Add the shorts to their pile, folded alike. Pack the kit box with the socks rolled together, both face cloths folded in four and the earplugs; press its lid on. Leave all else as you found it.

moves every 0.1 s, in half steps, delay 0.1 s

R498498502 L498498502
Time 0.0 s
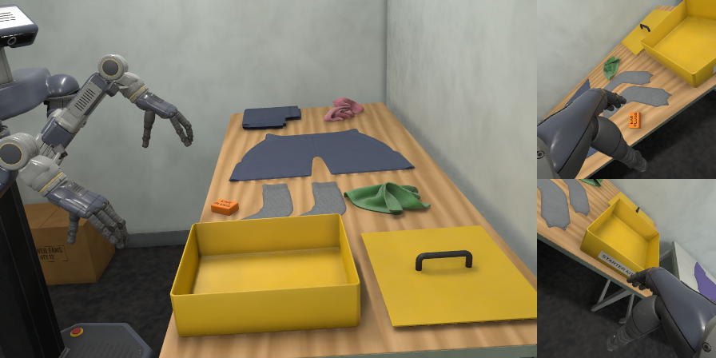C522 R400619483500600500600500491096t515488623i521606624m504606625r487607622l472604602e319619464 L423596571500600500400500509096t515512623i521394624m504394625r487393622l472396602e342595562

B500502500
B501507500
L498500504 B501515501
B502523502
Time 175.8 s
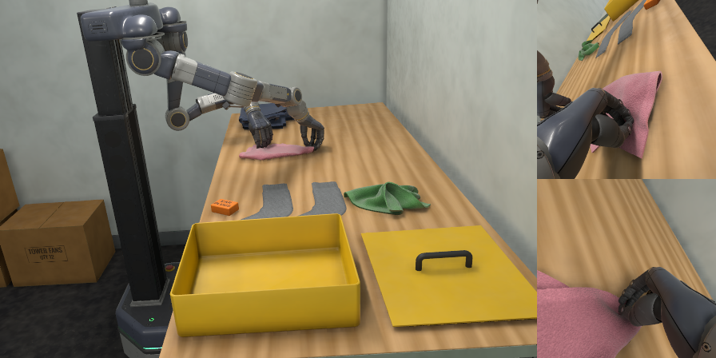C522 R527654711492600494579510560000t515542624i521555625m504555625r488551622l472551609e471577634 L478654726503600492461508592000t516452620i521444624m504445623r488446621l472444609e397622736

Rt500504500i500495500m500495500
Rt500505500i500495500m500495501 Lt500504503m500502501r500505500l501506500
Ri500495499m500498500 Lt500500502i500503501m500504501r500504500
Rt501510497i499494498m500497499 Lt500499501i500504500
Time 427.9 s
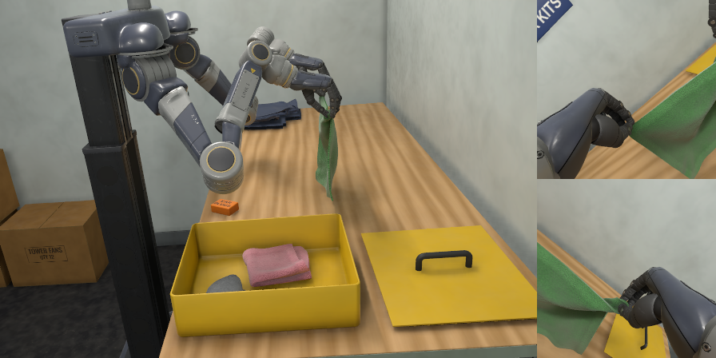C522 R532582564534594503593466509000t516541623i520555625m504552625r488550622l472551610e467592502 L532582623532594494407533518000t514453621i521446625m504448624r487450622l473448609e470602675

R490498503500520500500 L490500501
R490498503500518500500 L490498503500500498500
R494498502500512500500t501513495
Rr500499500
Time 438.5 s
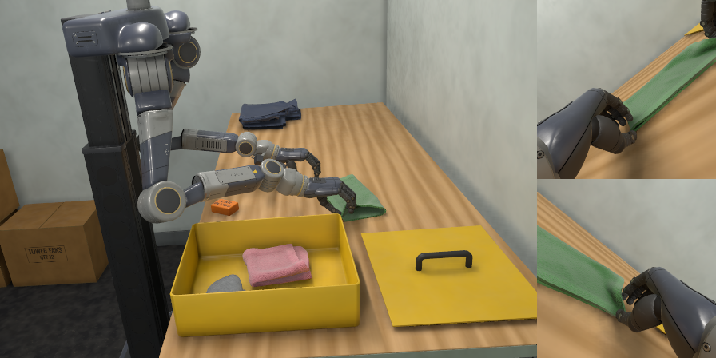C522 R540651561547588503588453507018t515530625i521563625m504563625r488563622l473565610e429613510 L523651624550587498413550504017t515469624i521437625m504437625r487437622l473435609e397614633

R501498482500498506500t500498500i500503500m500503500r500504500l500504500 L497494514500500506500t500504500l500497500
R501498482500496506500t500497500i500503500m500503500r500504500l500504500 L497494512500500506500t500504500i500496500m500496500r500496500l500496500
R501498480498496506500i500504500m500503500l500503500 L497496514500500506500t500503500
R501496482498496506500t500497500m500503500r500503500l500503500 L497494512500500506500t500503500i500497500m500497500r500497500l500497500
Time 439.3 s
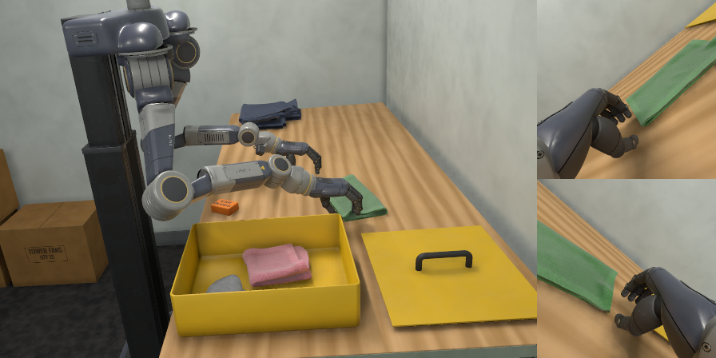C522 R541648553538593505592462513032t515524625i521571625m504571625r487571622l473573610e437603497 L522648629542591498409542505032t515477624i521430625m504429625r487429622l473427609e400616638

R502472492499492510500 L503478516500504506500
R502472492499492510500t500497500i500502500m500502500r500502500l500502500 L503478514500502508500t500503500i500497500m500498500r500498500l500498500
R502472492498492508500 L503478516500502508500l500498500
R502474492498492508500 L503478514500502506500
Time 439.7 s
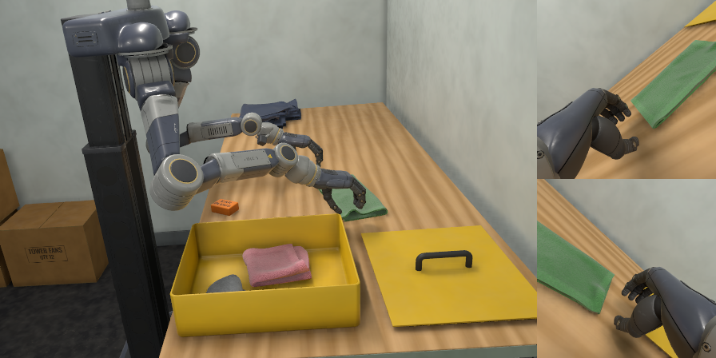C522 R541642551531595506593469519037t515521624i521573625m504573625r487573622l473576610e445591488 L523643632537593497407537506038t515480624i521426625m504427625r487427622l472425609e403618641

R500484496 L501486510
hold
hold
hold
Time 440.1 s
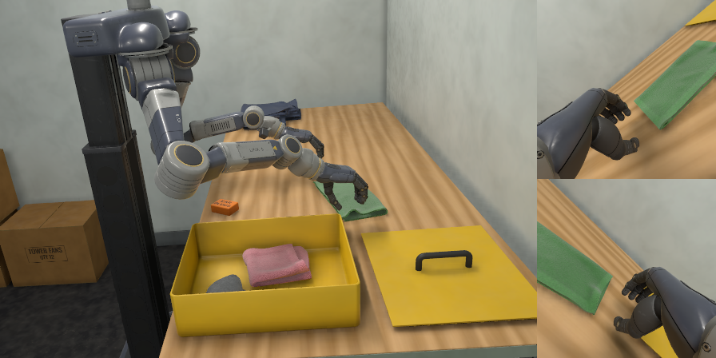C522 R541639550527596506594472522040t514519624i521574625m504574625r487575622l473577610e449585485 L523641634534594497406534507040t514481624i521425625m504426625r487426622l472423609e406619642

B504500500
B515500500
R502500500 B528500500
B536500500
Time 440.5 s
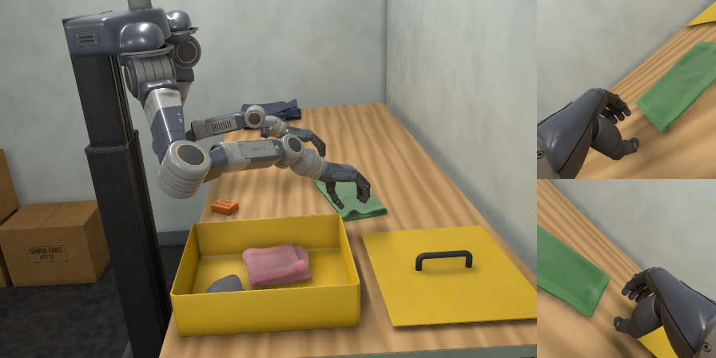C522 R544638550528596506593472522040t514519624i521574625m504574625r487575622l473577610e451585485 L526640634535594497407535507040t514481624i521425625m504426625r487426622l472423609e408619642

B534500500
B525500500
hold
hold
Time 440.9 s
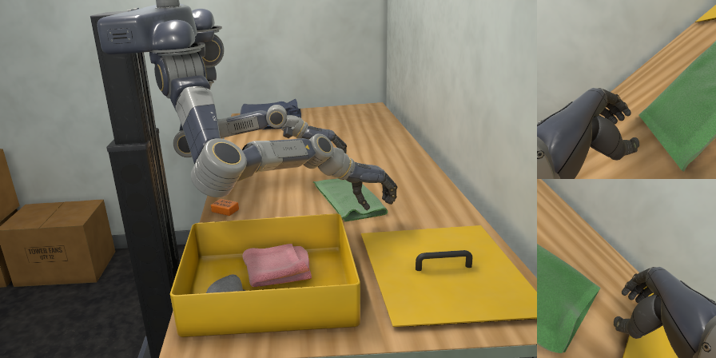C522 R560640550526596506594473522040t514519624i521574625m504574625r487575622l473577610e465584485 L542641634533594497406534507040t514481624i521425625m504426625r487425622l472423609e423619642

hold
hold
hold
hold
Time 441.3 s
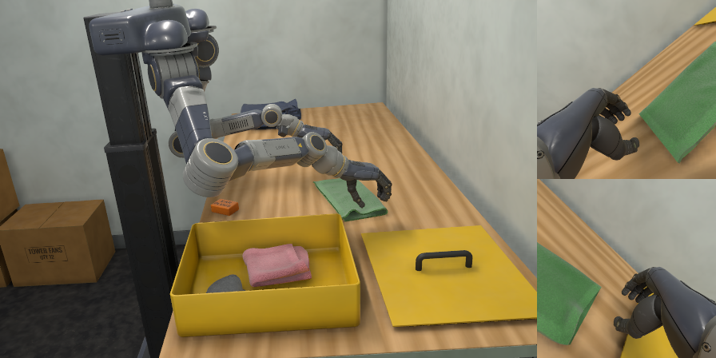C522 R557639550527596506593472522040t514519624i521574625m504574625r487575622l473577610e465585485 L539640634535594497406535507040t514481624i521425625m504426625r487425622l472423609e422618642

hold
L494496500
hold
hold
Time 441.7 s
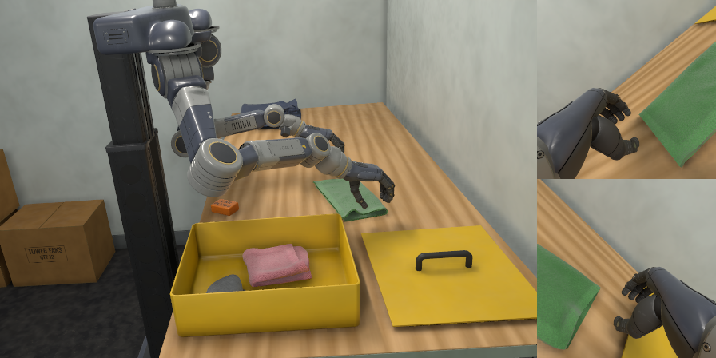C522 R558639550527596506593472522040t514519624i521574625m504574625r487575622l473577610e465584485 L540640634534594497406534507040t514481624i521425625m504426625r487425622l472423609e422618642

R500500502498490502500i500501500m500501500r500501500 L501494510
R500500502498480502500l500501500 L503490520500502500500
R500498502498476502500 L502486526
R498498504498476504500t501499500i500501500m500501500 L497484524500504500500
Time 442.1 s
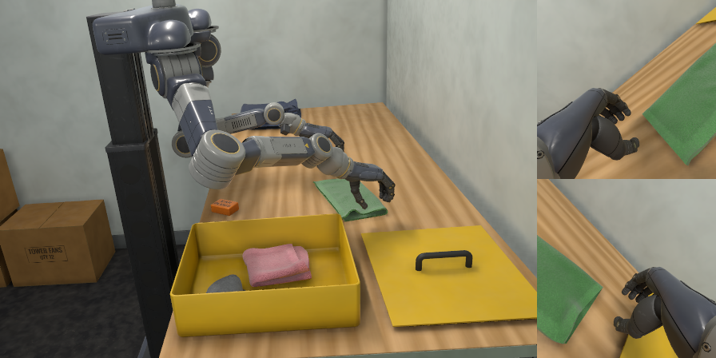C522 R558639550525596508591474531040t514519624i521575625m504575625r487575622l473577610e467580483 L540639636534594497406534508040t514481624i521425625m504426625r487425622l472423609e423619642

R498498504498474504500 L498484526
R498498506498472504500r500501500l500501500 L500484526500502500500
R498498504498472504500t500499500 L498484528500504500500
R498498506496472504500i500501500m500501500r500501500 L498484530
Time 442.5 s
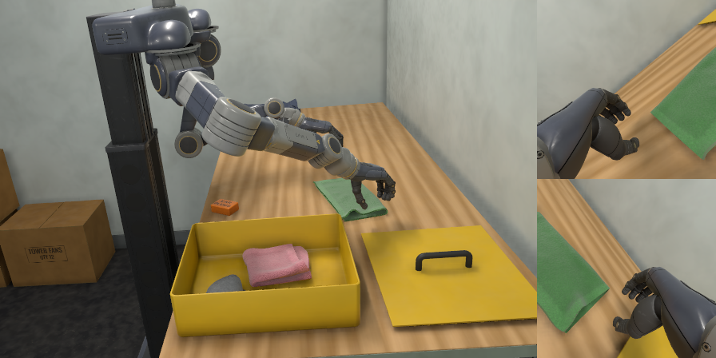C522 R558639551520597511584477550042t515518624i521576626m504575625r487576622l473578610e477563481 L540636642534594497407534510040t514481624i521425625m504426625r487425622l472423609e425619642

R498498506496472504500 L498484530500502500500
R498498506498470504500t500499500r500501500l500501500 L498486532500504500500
R498496508498470502500 L498486532
R498496508496468502500t500499500i500501500m500501500r500501500l500502500e550446559 L498484532498504500500
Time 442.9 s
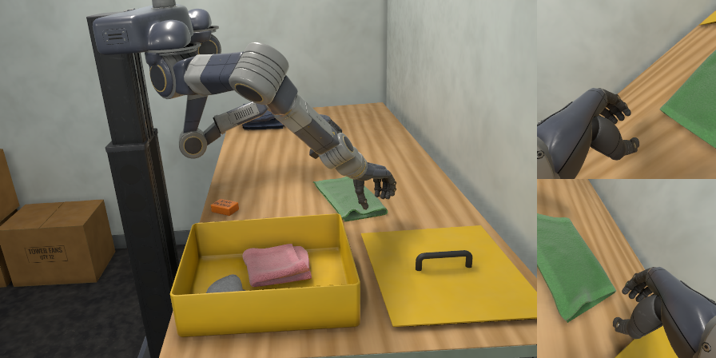C522 R558639552515598513571481568044t515517624i521576626m504576625r487577622l473579610e492540489 L540632648534594496407534513040t514481624i521425625m504426625r487425622l472423609e427620643

R496498508496468504500t500499500e537470548 L496486532
R496498508498468506500e526492533 L496486534500502500500
R495500510498468504500e517502521 L496486532502504500500
R495502510496468502500e515508517 L494486532
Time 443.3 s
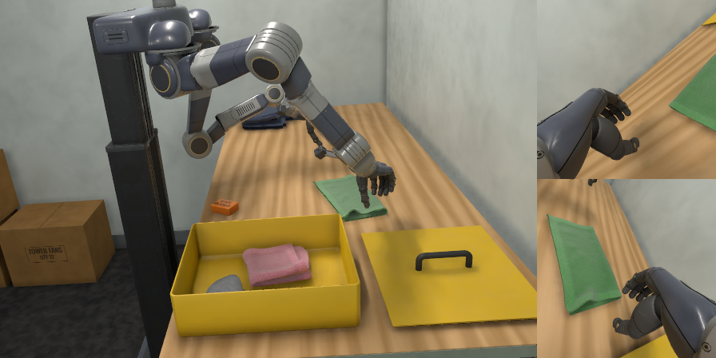C522 R558639553509599514553484583045t515517624i521577626m504577625r487577622l472580610e499533499 L540629655534594495407534515040t514481624i521425625m504426625r487425622l472423609e430620644

R495504510496468500500e515512517 L494488532500502500500
R495504512498468500500e517516519 L494488532498502500500
R495506512498468500500e515522515 L494490534500502500500
R495508514496470500500e515528513 L492490533500502500500
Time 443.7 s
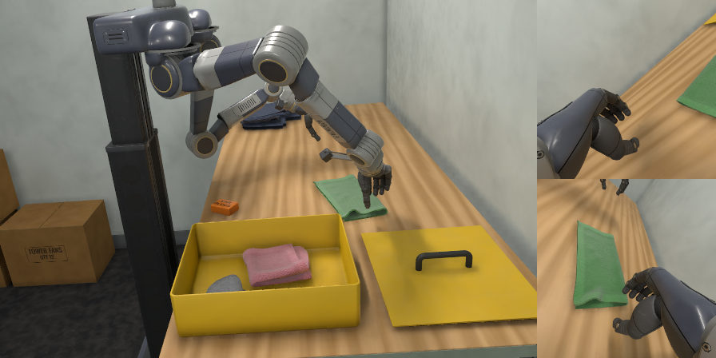C522 R557640556505599513531486594045t515517624i521577625m504577625r487577622l473580610e503535503 L539627662534594494407534516040t514481624i521425625m504426625r487425622l472423609e434621645

R493508514496470500500e515530513 L492490533500502500500
R493508514498470500500e513530513 L492490531500504500500
R493508514498472500500e513532513 L492492531
R495508516498474500500e513532515 L492492529500502500500
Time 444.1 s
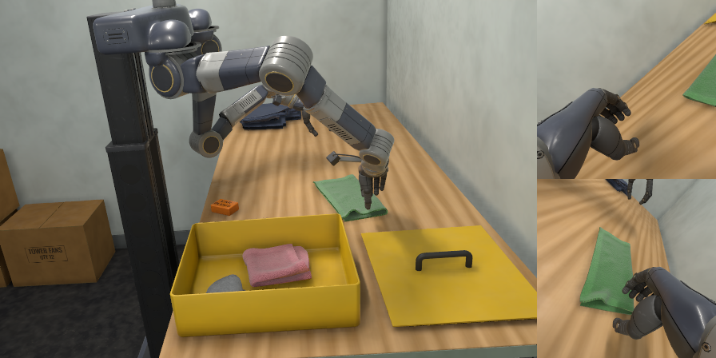C522 R555642559502599511508488599045t515517624i521577625m504577625r487577622l472580610e505540505 L537625669533594493408534519040t514481624i521425625m504426625r487425622l472423609e437621647

R495510516498474500500e511532515 L492492529
R493510514498476500500e509532516 L492494527500502500500e508502506
R493508514498476500500e509532516 L491494525e515502511
R493508512498478500500e509532516 L491494523500502500500
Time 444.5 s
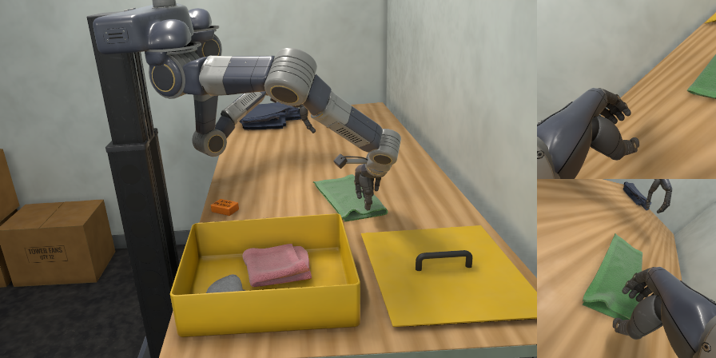C522 R554645562499599510489490599045t515517624i521577626m504577625r487577622l472580610e507547508 L536624675533594493408534520040t514481624i521425625m504426625r487425622l472423609e440621648

R494506508 L495496514
R498500502500496500500
R498498500
hold
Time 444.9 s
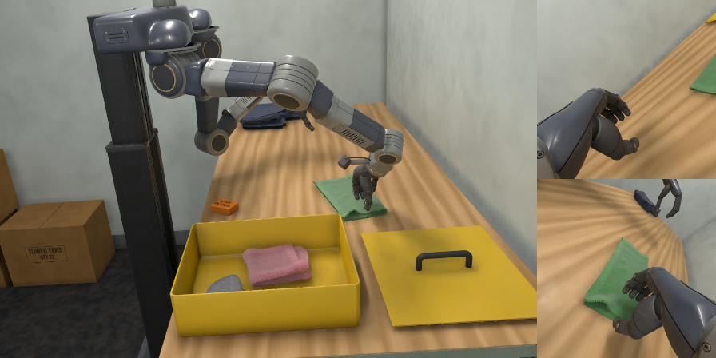C522 R554646563498600509481491598045t515517624i521577625m504577625r487577622l472580610e508550510 L535623678533594492408534520040t514481624i521425625m504426625r487425622l472423609e441621650

R498500500
R500508498
R498516498
R498520498e498530500
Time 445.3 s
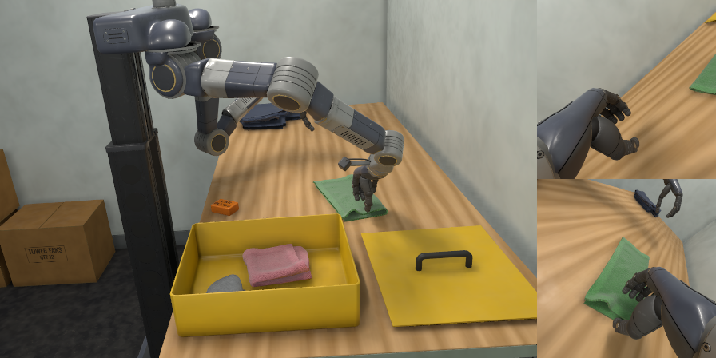C522 R554647563498600509481490598045t515517624i521577625m504577625r487577622l472580610e508551510 L535623678533594493408534520040t514481624i521425625m504426625r487425622l472423609e441621650

R498520498e496532498
R498520498e498528502
R498520500e498526504
R498516502e498524504
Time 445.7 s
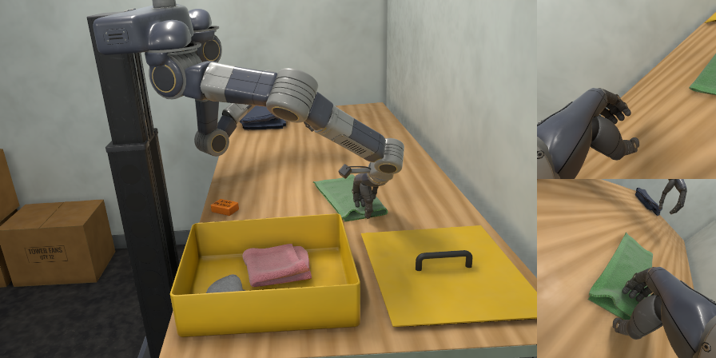C522 R554652563498600509481490598045t515517624i521577626m504577625r487577622l472580610e507557510 L535623678533594493408534520040t514481624i521425625m504426625r487425622l472423609e442622650

R498512500e496518502
R498506500e498514502
Rt500501500i500499500r500497500l500498500e498514500
R498504500t500506500i500497500m500498500r500494500l500493500 L498500500
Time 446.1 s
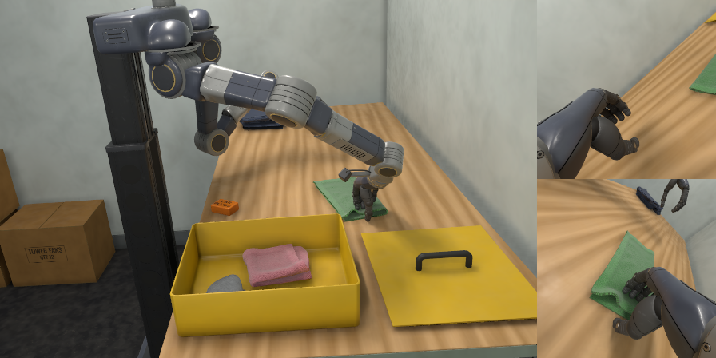C522 R554654563498600509481490598045t515516624i521577625m504577625r487577622l472580610e506560510 L535623678533594493408534520040t514481624i521425625m504426625r487425622l472423609e442621650

R498504502t501511498i499494499m501497499
R498504504502500500500t501518497i499491499m501495499
R496504504t501515497i500491499m500495499r500497500l500497499
R496502502502500500500t501513497i500491499m500494500r500497500l500497500
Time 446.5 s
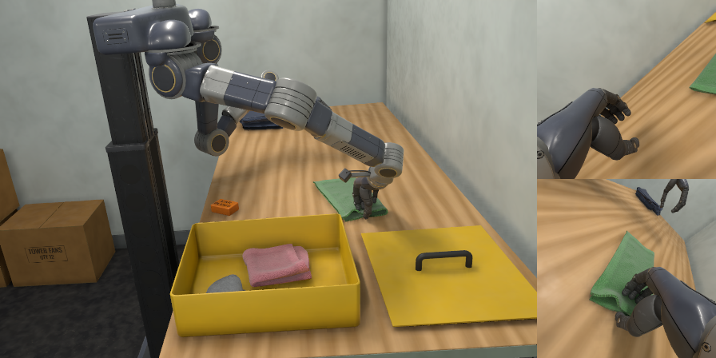C522 R554654564498599510481490598028t516530623i521571625m504573624r487571622l472573610e506562510 L535623678533594493408534520040t514481624i521425625m504426625r487425622l472423609e442622650

R496502502t501510497i500491498m500494499r500496500l500496500
R498502502502500502500t500506499m500495500r500496500l500496500
R498502502t499501500i500495499r500496500l500496500
R496502502502500500500t499499501i500497500r500496500l500497500
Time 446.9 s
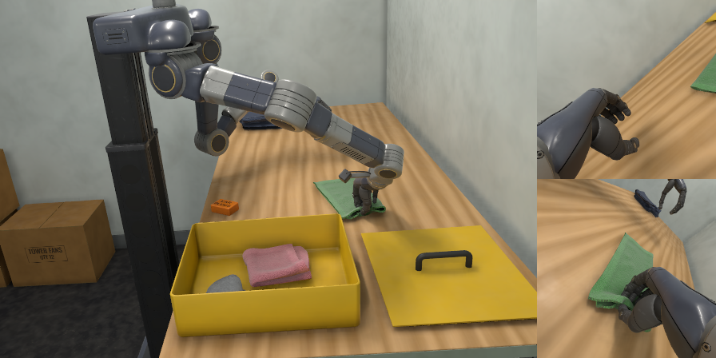C522 R554654565497599512481488597011t517540620i521564624m504567624r487566622l472568609e506562510 L535623678533594493408534520040t514481624i521425625m504426625r487425622l472423609e442622650

R496502502t499500501i500497500m500498500l500497500
R496502502502500500500r500497500
R498502502502500502500t500503499i500496499m500497500l500497500
R498502504504500502500t500506498i500495499m500497500r500497500
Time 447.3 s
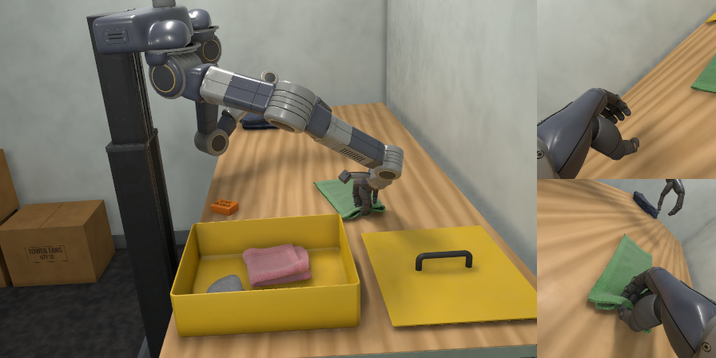C522 R554654565497599514481486597009t516539622i521562624m504565624r487563622l472565609e506563510 L535623678533594493408534520040t514481624i521425625m504426625r487425622l472423609e442622650

R496502504504500500500t500507498i500495499m500497500
R496502502504500500500t500508498i500495499m500497500l500499500
R496502504504500502500t500509497i500494499m500497500r500499500l500498500
R496502504504500502500i500493499m500497500r500498500
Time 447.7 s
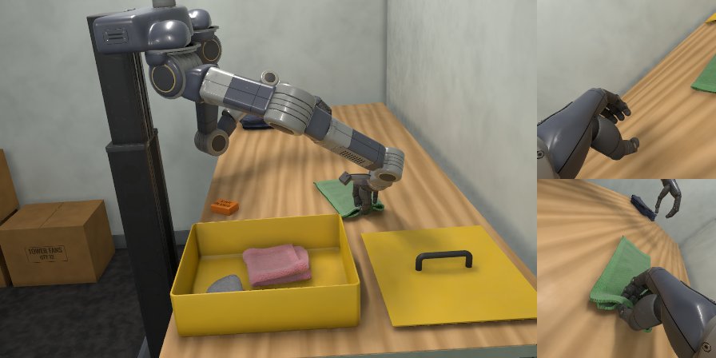C522 R554654566497598517481483597005t516541621i521560624m504562624r487560622l472563609e506564510 L535623678533594493408534520040t514481624i521425625m504426625r487425622l472423609e442622650

R496502504506500500500t500509496m500497499r500498500l500498500
R496502504506500502500t500510497i499493498m500497500r500498500l500498500
R496502504506500502500i499492497m500497499
R496502504508500502500t501511496m500497499r500498500l500498500
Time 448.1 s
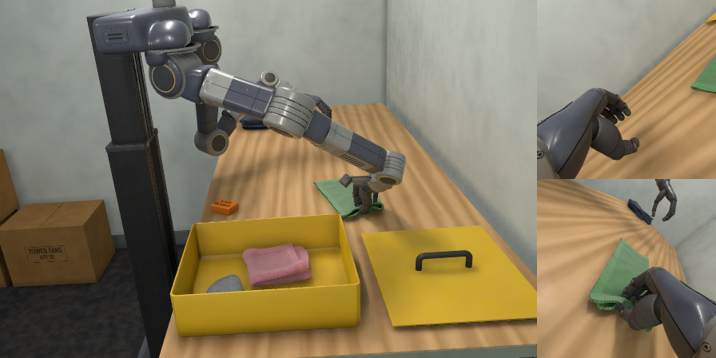C522 R553654567496598521482478596003t516541622i521559625m504560624r487558622l472560609e505566510 L535623678533594493408534520040t514481624i521425625m504426625r487425622l472423609e442622650

R496504504508500502500m500496499
R496504504506500502500i500491497
R496502504504500502500
hold
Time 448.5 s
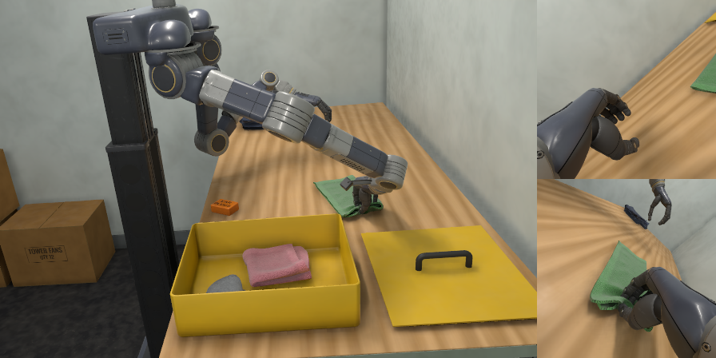C522 R553654567495596526482473595003t516542622i521560625m504559624r487556622l472558609e505569511 L535623678533594493408534520040t514481624i521425625m504426625r487425622l472423609e442622650

R496502502502500500500
Rt500511496l500499500
Rr500499500
hold
Ri499490497
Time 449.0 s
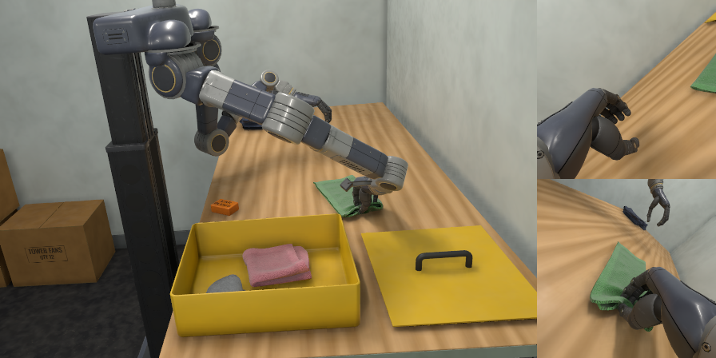C522 R553654567495596527482472594003t516542622i520560625m504559624r487556622l472557609e504569511 L535623678533594493408534520040t514481624i521425625m504426625r487425622l472423609e442622650

hold
Rm501496499
hold
Rt501512496r500499500
Rm500496499l501499500
Rt501512495
Ri500489496m500495498r500499500
Rt501512495
R496496504498500500500
R495484510496500500500
R495474514496500498500
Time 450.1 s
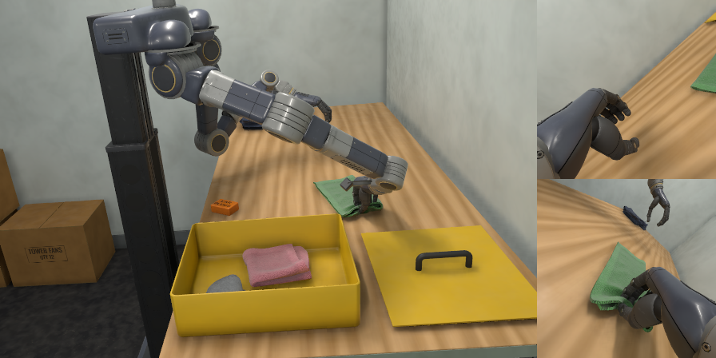C522 R553654568495596527482473594002t517542622i521560625m504559625r487555622l473556609e504569511 L535623678533594493408534520040t514481624i521425625m504426625r487425622l472423609e442622650

R495468516496500498500
R493466518496500498500
R493466520494500498500
R495466522492500498500
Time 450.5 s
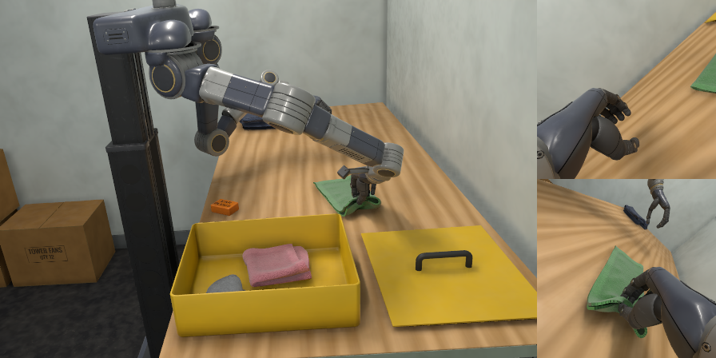C522 R552648571496597524482476595002t517542622i521560625m504559625r487554622l473556609e505563508 L535623678533594493408534520040t514481624i521425625m504426625r487425622l472423609e442622650

R494468526492500498500
R492468531492500498500
R492468535490500499500
R492470537488500499500
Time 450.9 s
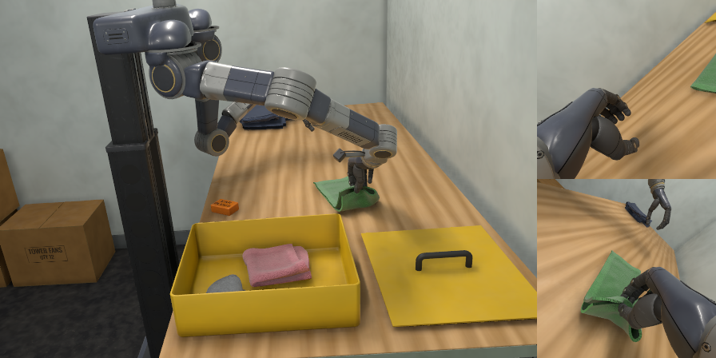C522 R551641576497598517482482597002t517542622i521560625m504559625r487554622l473556609e507554508 L535623678533594493408534520040t514481624i521425625m504426625r487425622l472423609e442622650

R490474539488500499500
R490480539490500497500
R490482541490500497500
R490484543488500497500
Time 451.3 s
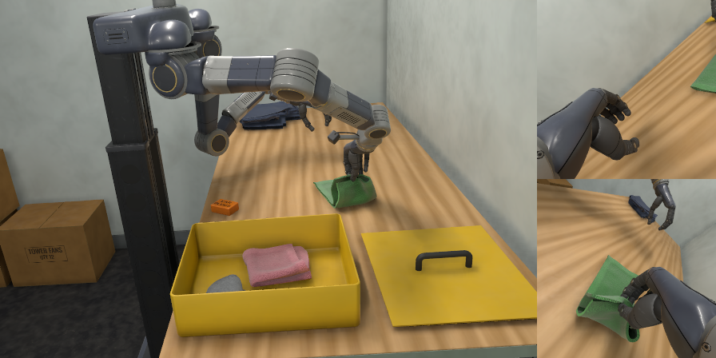C522 R550636584498600509481491598002t517542622i521560625m504559625r487554622l473556609e509546513 L535623678533594493408534520040t514481624i521425625m504426625r487425622l472423609e442622650

R491486545488500497500
R491490545488500499500
R488494543488500499500
R490498541488500497500
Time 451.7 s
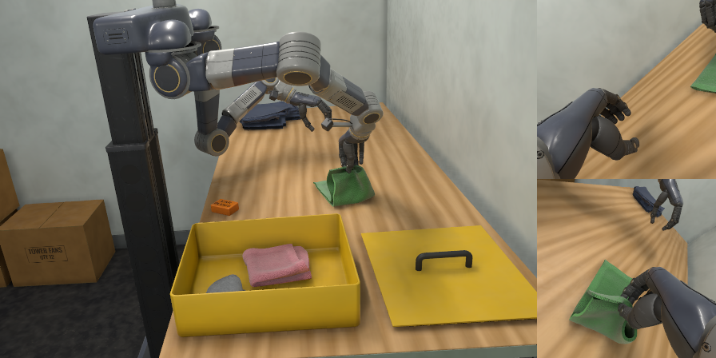C522 R548633594500600499481501598002t517542622i521559625m504559624r487554622l473556609e513539522 L535623678533594493408534520040t514481624i521425625m504426625r487425622l472423609e442622650

R490502539490500497500e510494541
R492506537490500499500e508504538
R492510535492500498500e508510536
R492512533492500498500e508514536
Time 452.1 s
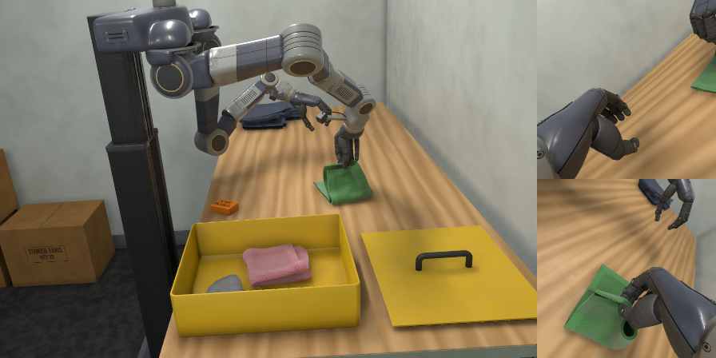C522 R546633602501600491481509598002t517541622i521559625m504558624r487554622l473556609e515537531 L535623678533594493408534520040t514481624i521425625m504426625r487425622l472423609e441622650

R492514531492500498500e506512534
R493512522494500498500e504508528
Re503506516
hold
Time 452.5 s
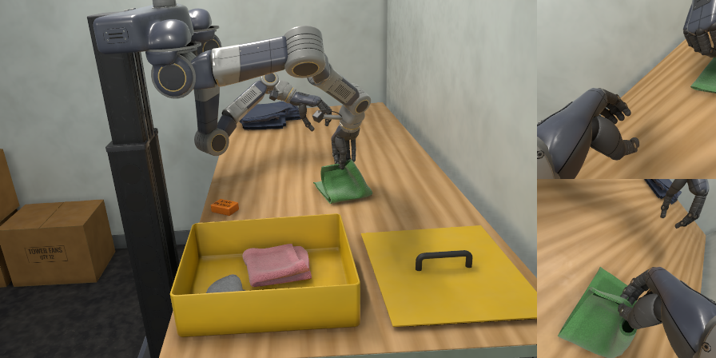C522 R545636609502599485481515597002t517541622i521559625m504558624r487554622l473556609e516539538 L535623678533594493408534520040t514481624i521425625m504426625r487425622l472423609e441622650

hold
hold
hold
hold
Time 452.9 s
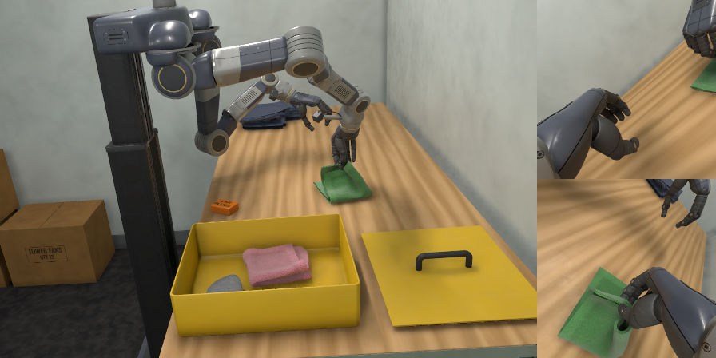C522 R545637609503599485481515597002t517541622i521559625m504558624r487554622l473556609e516539539 L535623678533594493408534520040t514481624i521425625m504426625r487425622l472423609e442622650

R494504508498500498500
R493508516496500498500e503514516
R495512518494500498500e503518520
R495514518494500498500e504518526
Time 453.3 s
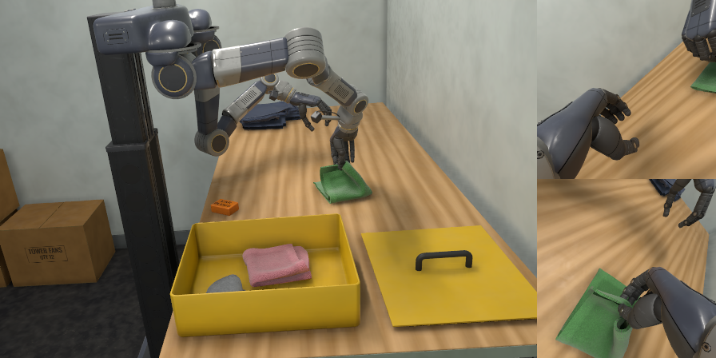C522 R545638611503598483482518597002t517541622i521559625m504558624r487554622l473556609e516540540 L535623678533594493408534520040t514481624i521425625m504426625r487425622l472423609e442622650

R493516520496500498500
R493516520496500498500
R495518516494500498500
R495520514494500498500e502522526
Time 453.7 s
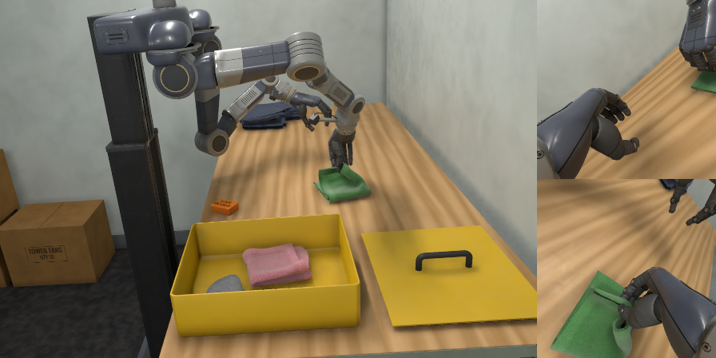C522 R544642615504598479482522596002t517541622i521559625m504558624r487554622l473556609e517543546 L535623678533594493408534520040t514481624i521425625m504426625r487425622l472423609e442622650

R495520512494500498500e501526520
R497520510496500498500e499522520
R497520510496500498500e499522522
R496516508496500498500
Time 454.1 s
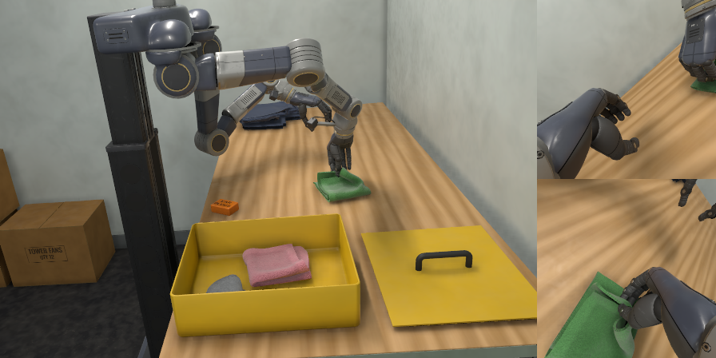C522 R543647618505597475482526595002t517541622i521559625m504558624r487554622l473556609e516547551 L535623678533594493408534520040t514481624i521425625m504426625r487425622l472423609e441622650

R494510504
hold
hold
hold
R496498502
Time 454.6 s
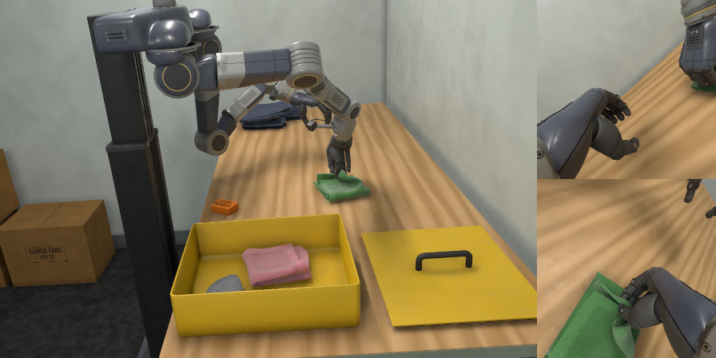C522 R543649619505596473482527594002t517541622i521559625m504558624r487554622l473556609e516549553 L535623678533594492408534520040t514481624i521425625m504426625r487425622l472423609e441622650

R492500506
R488500509e500512500
R488500509e500516498
R492498504502500502500t500512495i499490497m500496499
